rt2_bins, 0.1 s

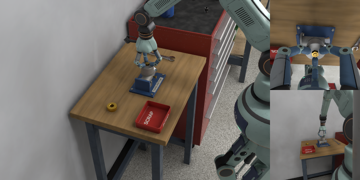R 441 -258 113, 0 1 -100, -82 -58 0, 26, tips 0 -21 132, 18 10 132, -18 11 133. Base. Camera 538 982 1054, -2 -75 -66, -100 7 -5

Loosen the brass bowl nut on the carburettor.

0 128 128 128 128 128 106 227 128 128 128 128 128 128 128 128 128 128 128 128
